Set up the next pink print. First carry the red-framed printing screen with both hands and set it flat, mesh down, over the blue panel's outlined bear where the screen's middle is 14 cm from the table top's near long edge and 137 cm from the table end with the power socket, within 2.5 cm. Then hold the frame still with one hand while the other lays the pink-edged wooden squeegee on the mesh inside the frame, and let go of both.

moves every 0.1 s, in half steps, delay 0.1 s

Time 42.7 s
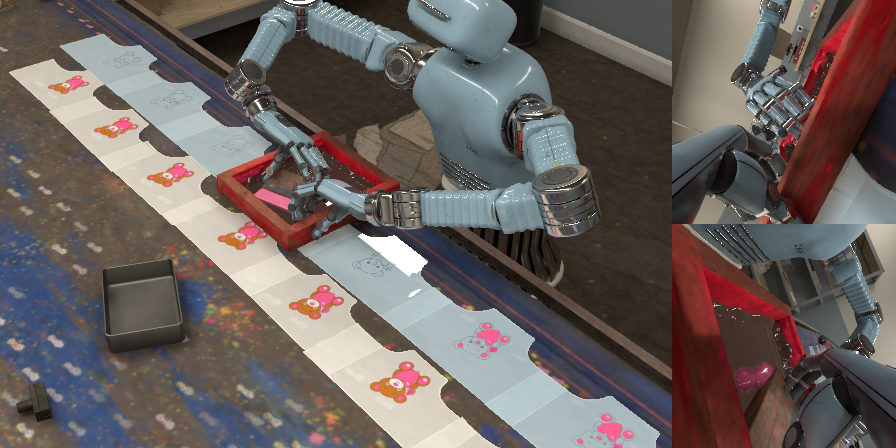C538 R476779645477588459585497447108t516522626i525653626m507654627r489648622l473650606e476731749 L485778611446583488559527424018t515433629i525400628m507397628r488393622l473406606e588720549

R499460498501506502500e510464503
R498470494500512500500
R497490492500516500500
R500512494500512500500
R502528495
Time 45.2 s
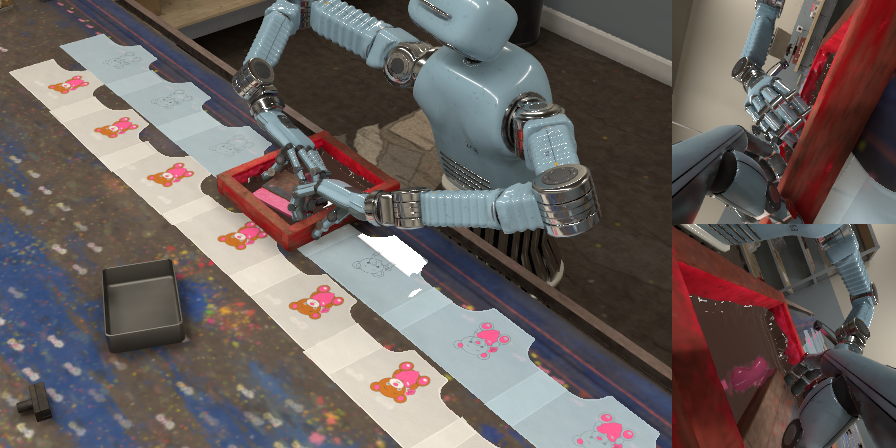C538 R475780644472588463578498437108t516516623i525663623m507662623r489662619l473657601e478726751 L485778611446583488559527424017t516432629i525400628m507397628r488393623l473406606e588720549

R498438505
R489434500498502501500t500504503i500491504m500492504r500492504l499495505 Lt503482495i499512496m499509497r500502500
R473442482497506499500t500511504i500489504m500489504r500490504 Lt501496499i500503499m500502499r500501500
R455458463497510497500t499506503i499499501m500499500r500495503l499498502 Lt500501498i500499500m500499500r500498500l500498500
R438478445494516496500t499500500i500498501m500500501r500497501l500499501e455562461 Lt500503498i500496500m500497500r500496500l500496500
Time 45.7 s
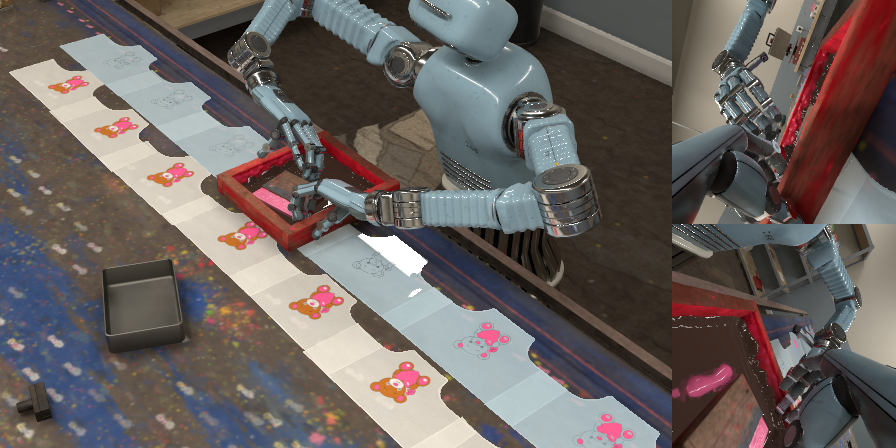C538 R472764643471588462576498436108t517520626i525655627m507656626r489656621l472655604e479722751 L485777611446583487559527424019t516433629i526400628m507397628r488393623l473406606e588720549

R428488434492524496500t500499500i500498500m500497501r500498500e458552453 Lt500508499i499491500m500491500r500493500l500491500
R426490428490526497500t500500499m500496502e464540451 Lt500512499i500482499m500484499r500488499l500477500
R427492426490526497500t500502500m500496500 Lt500508500i499486499m500488499r500492499
R436494421490526497500t500503500 Lt500498500i500493499m500495499r500496499
R448498412489528498500i500498501m500499500 L502496499t500496500l500494500
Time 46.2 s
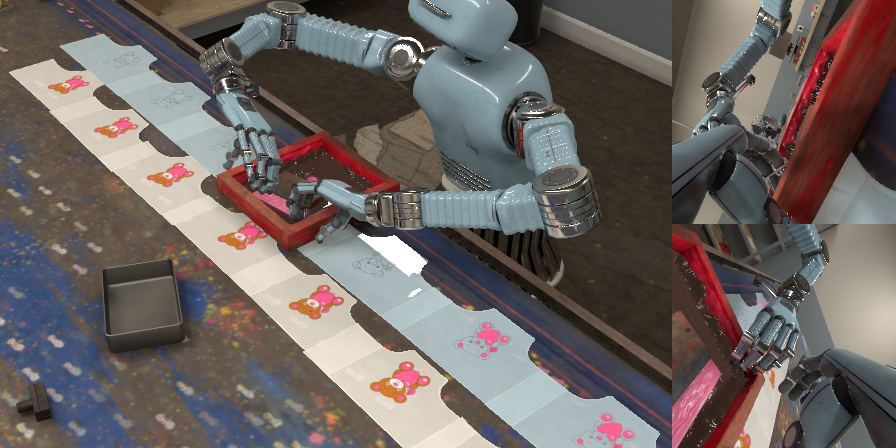C538 R452760625468587463562490422108t516524627i525652627m507653627r489652622l472654605e467736737 L485777611446583488559527424045t516444627i525383628m507382628r488382622l473385607e589720549

R461496406489528498500t500500499i500499500 L504474499t500501499i500498500m500498500r500498500l500494500
R472496402489526498500t500501500 L508452497t501498498i500499500m500499500r500499500l500497500
R483498398489526498500t500501500i500501500e480498431 L510440492t501509500i500489500m500489500r500489500l500492499
R492500397489528498500i500501500 L515438478l500492500
R496500398489528498500 L528448452t500508500
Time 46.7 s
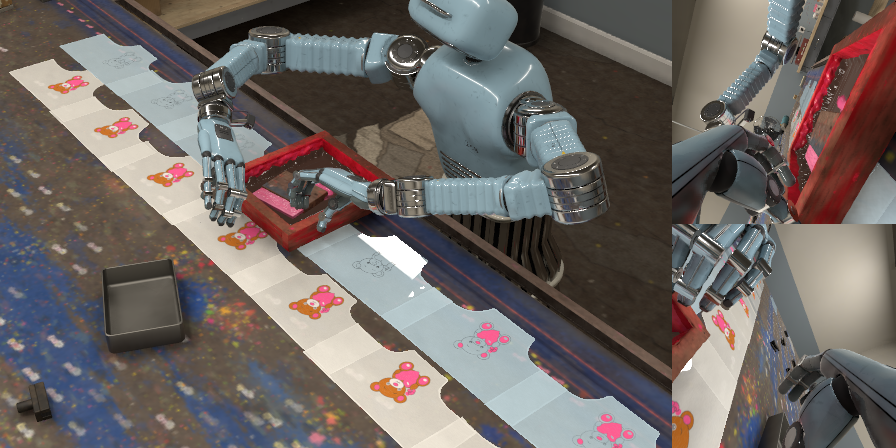C538 R441759599463586465539481410108t516526626i525651627m507652627r489652622l472654605e460740718 L486769610446583488559527424048t516444628i525379627m507379628r488378622l473376606e592713551

R498500397489526498500 L537456430l500495500
R499500394489524498500 L540462420e581516508
R497500395489526498500 L537466424
R496500398489526498500 L529474437
R497500406489524498500 L521482457
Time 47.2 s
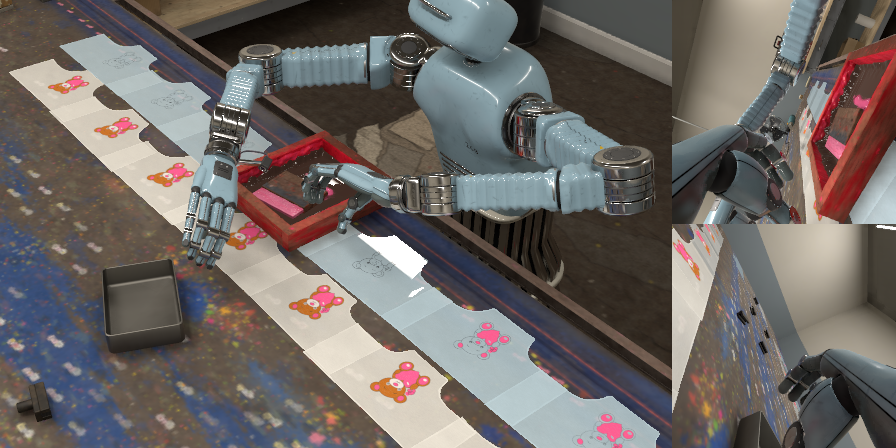C538 R439759570458585468515472405108t516527626i525651628m507652627r489652622l472654605e458741693 L496756592446583488559527424063t516451628i525371627m507371627r488370622l473367606e612713553

R498502427491518499500 L512492479
R497502450494512500500
R498500477
R499500496498502501500
hold
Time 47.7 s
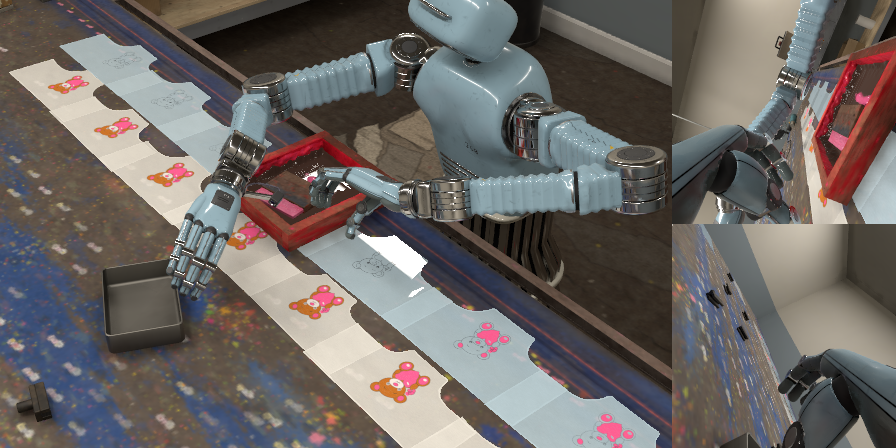C538 R438759552455584470500466406108t516527626i525651628m507652627r489652622l472654605e462746675 L498754586446583488559527424063t516451628i525371627m507371627r488370622l473367606e616713555

hold
R491518499 L500500500
R484534497500502500500
R480546496
R475546496
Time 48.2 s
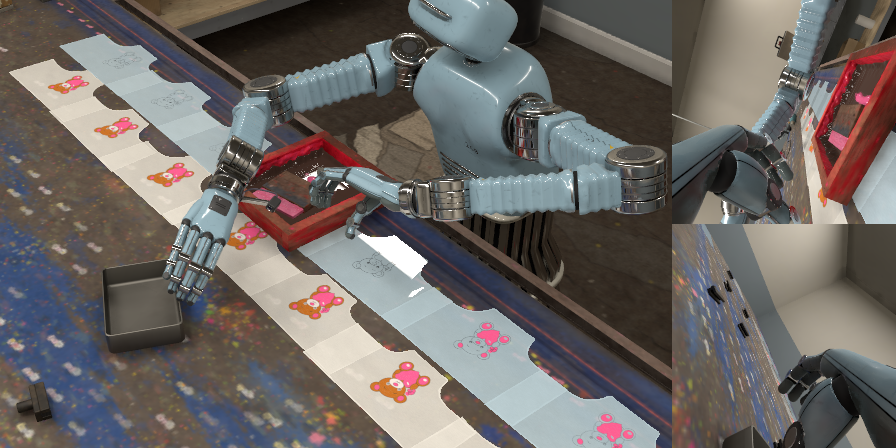C538 R436763552455584470499466406108t516527626i525651628m507652627r489652622l472654605e462748675 L498754586446583488559527424063t516451628i525371627m507371627r488370622l473367606e616713554

R466532495499504503500
R458516494499508504500
R453506493500510506500
R451500492500510506500
R451500492500510506500
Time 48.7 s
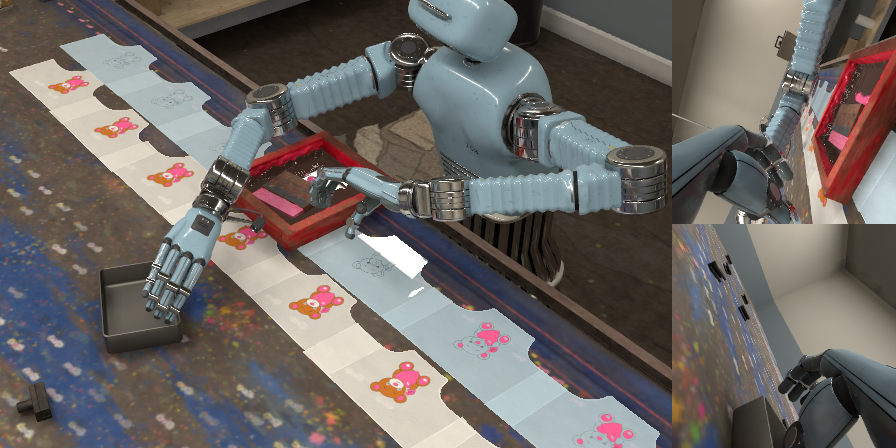C538 R426771550451583473495466406108t517526626i525651628m507652627r489652622l472654605e464751671 L498754586446583488559527424063t516451628i525371627m507371627r488370622l473367606e616713554

R452500491500512506500
R452500491501512508500
R450498490499512509500
R451500487498512507500
R453500487500512506500t499501500
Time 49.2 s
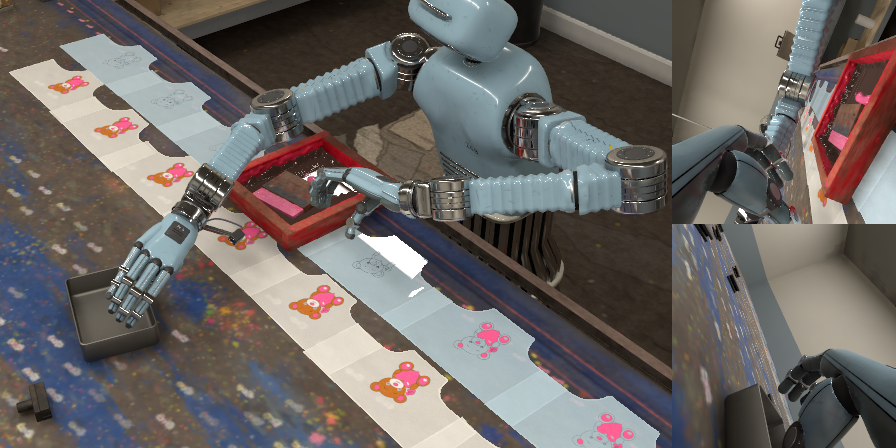C538 R412771548444580479487466407108t517526626i525651628m507652627r489652622l472654605e468749663 L498754586446583488559527424063t516451628i525371627m507371627r488370622l473367606e616713554

R456500490503512508500
R465496491500510506500
R487482498499506504500
R508468506
R522454514
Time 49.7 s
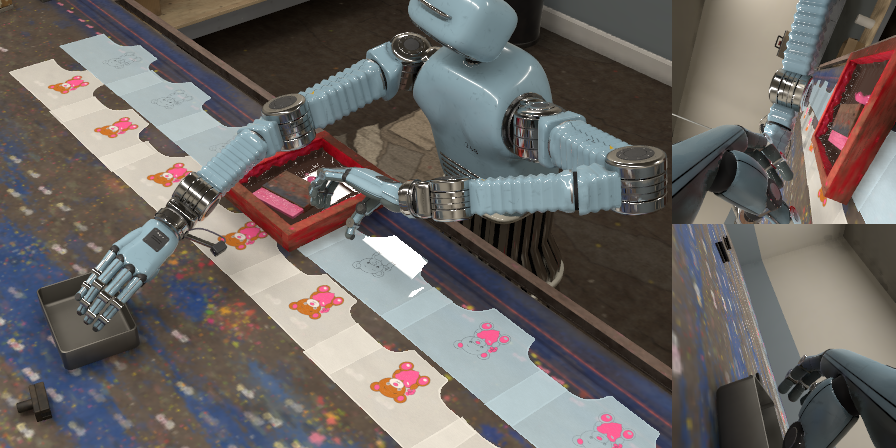C538 R402770546438577485480466408108t516527626i525651628m507652627r489652622l472654605e474745653 L498754586446583488559527424063t516451628i525371627m507371627r488370622l473367606e616713554

R532448519e468488547
R543452532
R553462543
R556468552
R556472552
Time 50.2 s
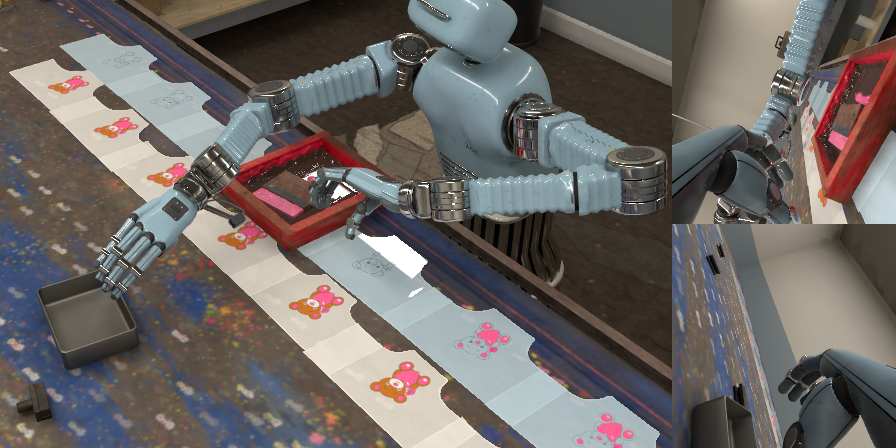C538 R412757553438577485479465408108t516527626i525651628m507652627r489652622l472654605e465745667 L498754586446583488559527424063t516451628i525371627m507371627r488370622l473367606e616713554

R547480543
R534486531
R519494517
hold
hold
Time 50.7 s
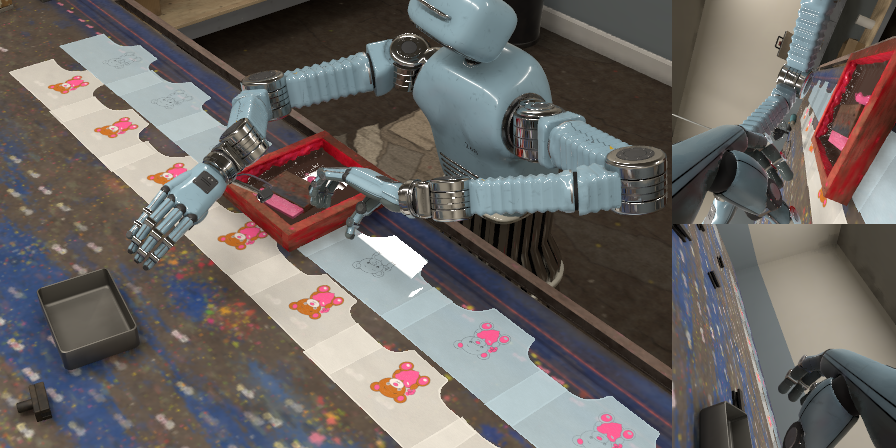C538 R423752563438577485480465409108t516527626i525651628m507652627r489652622l472654605e461745678 L498754586446583488559527424063t516451628i525371627m507371627r488370622l473367606e616713554

hold
hold
hold
hold
hold
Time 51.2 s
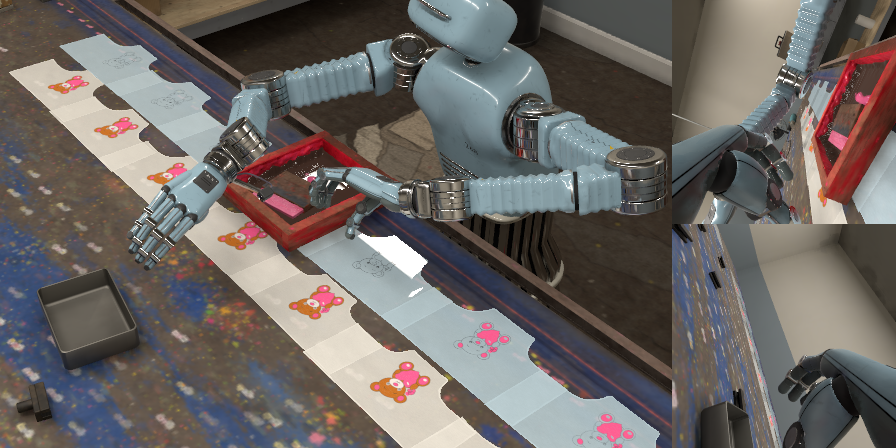C538 R423752563438577485479466408108t516527626i525651628m507652627r489652622l472654605e461745678 L498754586446583488559527424063t516451628i525371627m507371627r488370622l473367606e616713554

hold
hold
hold
hold
hold
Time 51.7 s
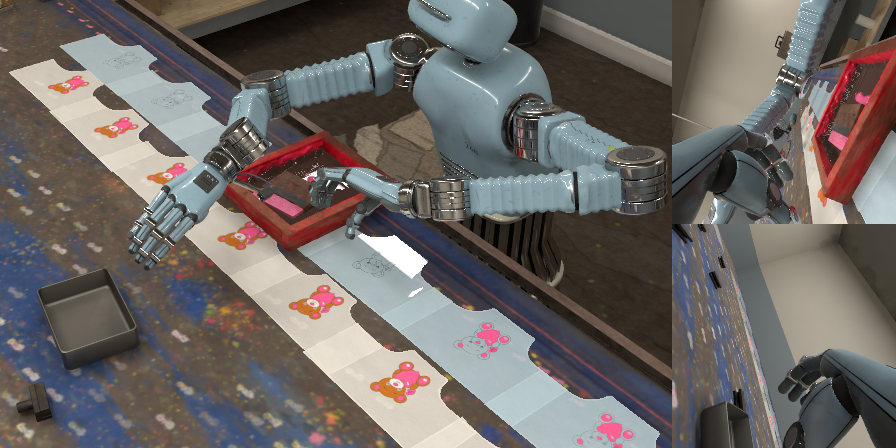C538 R423752562438577485480466408108t516527626i525651628m507652627r489652622l472654605e461745678 L498754586446583488559527424063t516451628i525371627m507371627r488370622l473367606e616713554

hold
hold
hold
hold
hold
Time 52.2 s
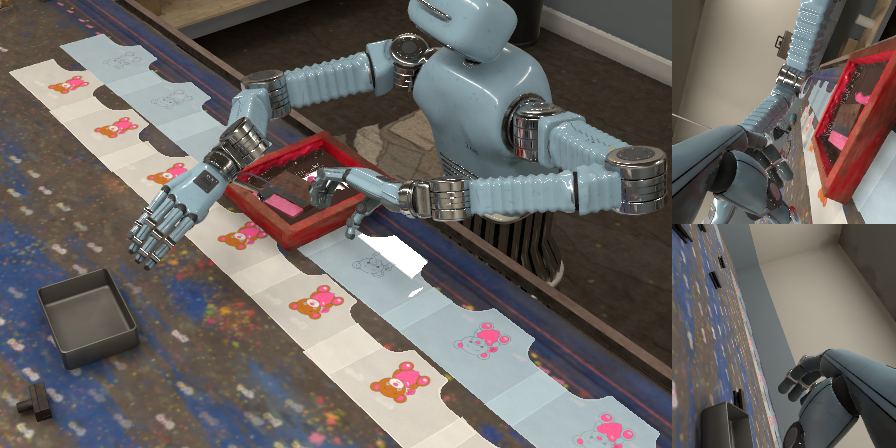C538 R423752562438577485480466408108t516527626i525651628m507652627r489652622l472654605e461745678 L498754586446583488559527424063t516451628i525371627m507371627r488370622l473367606e616713554

done
